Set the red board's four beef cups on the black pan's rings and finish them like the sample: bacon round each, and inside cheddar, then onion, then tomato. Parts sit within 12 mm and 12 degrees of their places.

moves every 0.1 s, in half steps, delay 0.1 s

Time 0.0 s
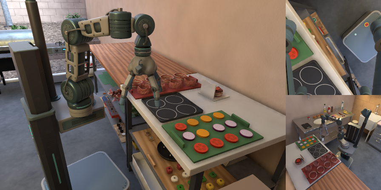C526 R502578418500600500439500579160t500407658i593500658m500593658r407500658e439522443

hold
R500494500e500494500
R500482500e500482500
R500464500e501466504
R500450500e502454510
R500444500e501450515
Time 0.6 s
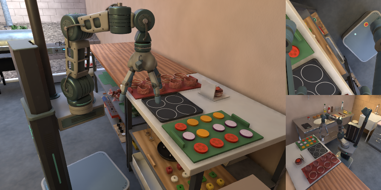C526 R502571418500600500439500579160t500407658i593500658m500593658r407500658e439515444

R501444502e500452513
R500452500e500456500
R500464500e498460477
hold
hold
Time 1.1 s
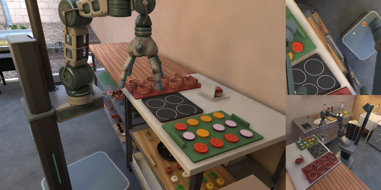C526 R502561418500600500439500579160t500407658i593500658m500593658r407500658e439504443

hold
hold
hold
hold
B497500493
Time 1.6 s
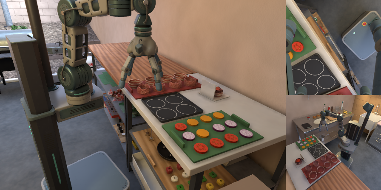C526 R502561418500600500439500579160t500407658i593500658m500593658r407500658e439505443

B490500479
R497498497 B483501462
B476501448
R497500497 B472502439
B469502433
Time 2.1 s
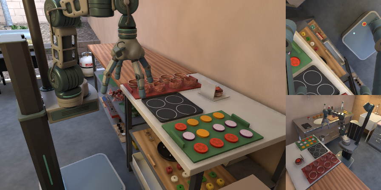C526 R483561399500600500452500588160t500407658i593500658m500593658r407500658e424505433

B468502431
B468502434
B471502438
B475501447
B481501460
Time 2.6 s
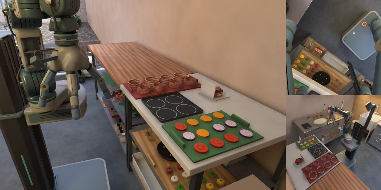C526 R446561373500600500475500597160t500407658i593500658m500593658r407500658e398505421

R503500503 B488501475
B495500489
R505498502 B503500492
B511500480
B519500463
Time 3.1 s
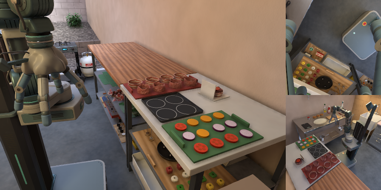C526 R439561369500600500481500598160t500407658i593500658m500593658r407500658e393505420

R499500498 B526499449
B531498438
R500502500 B535498431
B537498429
R500500500 B538498428
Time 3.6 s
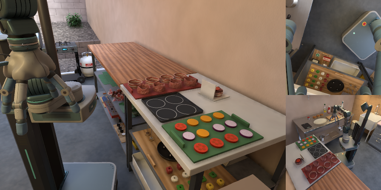C526 R431561359500600500504500600160t500407658i593500658m500593658r407500658e399505419

B537498429
B534498434
B529498443
B523499455
B516499469
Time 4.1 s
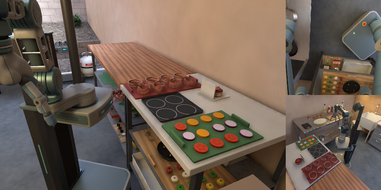C526 R422561352500600500527500596160t500407658i593500658m500593658r407500658e404505418

B509499483
R503498501 B504499498
B502499513
R502500499 B505500527
R502500499 B508500539
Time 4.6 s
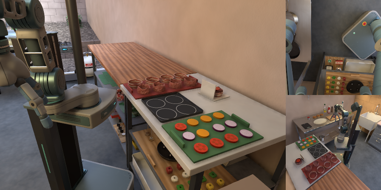C526 R426561351500600500527500596160t500407658i593500658m500593658r407500658e408505417

B511500549
B512500557
B514500565
B516501571
R503500501 B517501576
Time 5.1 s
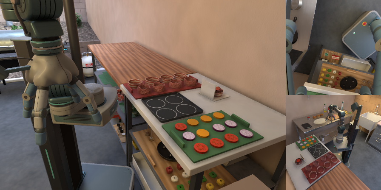C526 R458561355500600500505500600160t500407658i593500658m500593658r407500658e426505415

B517501578
B517501577
B517501575
B515501570
B514501563
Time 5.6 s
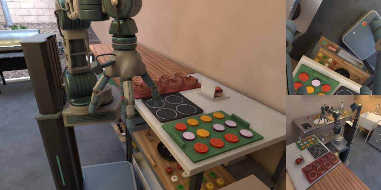C526 R498561370500600500476500597160t500407658i593500658m500593658r407500658e449505418

B512500554
B510500544
B507500533
R497500499 B505500521
hold
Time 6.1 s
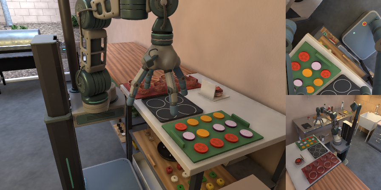C526 R516561382500600500462500592160t500407658i593500658m500593658r407500658e461505423

R497500497
hold
hold
hold
hold
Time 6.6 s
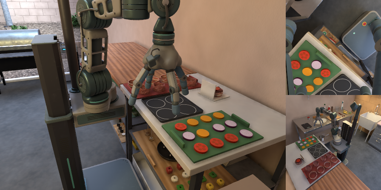C526 R516561382500600500462500592160t500407658i593500658m500593658r407500658e461505423

hold
hold
Re491500503
hold
Re488500507
hold
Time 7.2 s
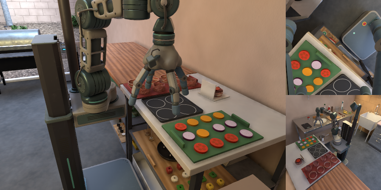C526 R516561382500600500462500592160t500407658i593500658m500593658r407500658e459505423

hold
Re496498508
hold
Re505498513
Rt500503500i497500500m500497500r503500500e511496517
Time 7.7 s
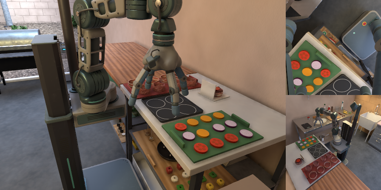C526 R516561382500600500462500592160t500407658i593500658m500593658r407500658e459504426

R509504514500502500500t500512500i488500500m500488500r512500500
R516510532500506500500
R526518559500508500500t500511499i489500499m500489499r511500499
R537524580500512500500t500511499i490500499m500490499r510500499
R544528593500514500500t500512500i489500500m500489500r511500500
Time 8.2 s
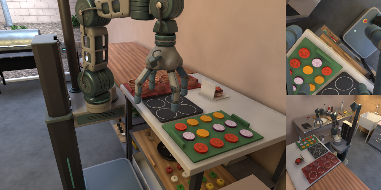C526 R520564391500600500466500594140t500421657i580500658m500580658r420500658e459503431

R542528600500516500500t500513500i488500500m500488500r512500500
R539526603500516500500t500506500i489500500m500490500r510500500
R537524603500514500500t500505500i495500500m500495500r505500500e505500507
R534522605502514499500
R527520605502516499500t500507500i493500500m500492500r508500500
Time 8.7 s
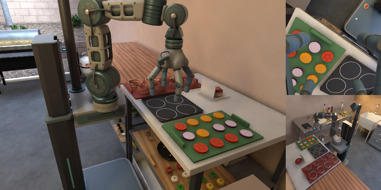C526 R530571418500600499480501598113t500435657i566500657m500567657r433500657e460503435

R522518609502516499500t500502500i497500500m500497500r503500500
R519518612502514499500t500499500i499500500m500499500r501500500
R512518610502514499500
R508518610502516499500
R502516612503516501500
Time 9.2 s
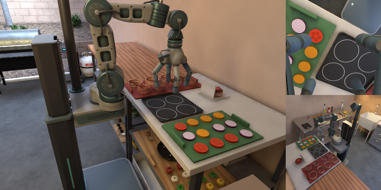C526 R535576447500600499495501600109t500436657i564500658m500564658r436500658e464504436

R498516611503516501500
R491516610502516499500
R484516610502514499500
R478516610503514501500
R474516609503516501500
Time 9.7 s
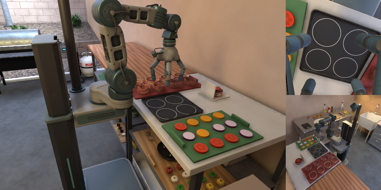C526 R532581476501600499509501600109t500436657i564500658m500564658r436500658e472504439

R468516605501516502500
R462516605502516499500
R456518603502516499500
R451520599503516501500
R446522596501514502500
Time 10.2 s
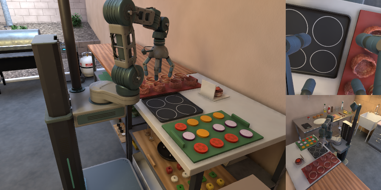C526 R522585504501600499524500597109t500436657i564500658m500564658r436500658e483504447

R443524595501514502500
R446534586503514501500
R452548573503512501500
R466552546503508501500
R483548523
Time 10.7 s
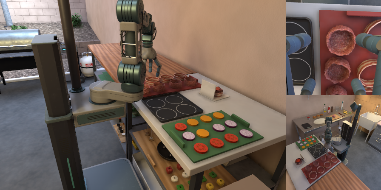C526 R508595526500600499536501593109t500436657i564500658m500564658r436500658e491503462

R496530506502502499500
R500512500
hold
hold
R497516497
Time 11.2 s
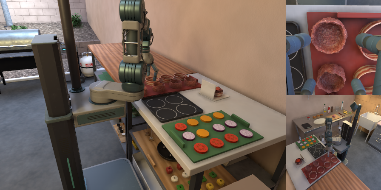C526 R506600527501600500537500593109t500436657i564500658m500564658r436500658e491503464

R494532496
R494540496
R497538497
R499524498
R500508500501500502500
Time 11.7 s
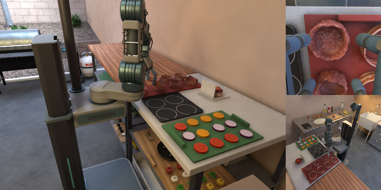C526 R505609526500600500537500593109t500436657i564500658m500564658r436500658e492504468

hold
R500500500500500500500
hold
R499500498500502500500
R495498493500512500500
